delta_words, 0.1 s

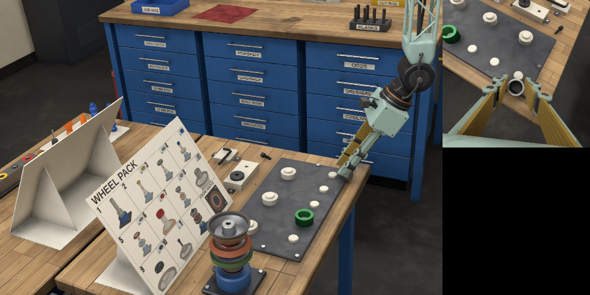R 287 935 1445, -53 85 5, 7 -1 100, 41. Camera 977, -5 50 86, 100 9 0

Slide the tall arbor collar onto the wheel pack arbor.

R left 1 up 14 close 12
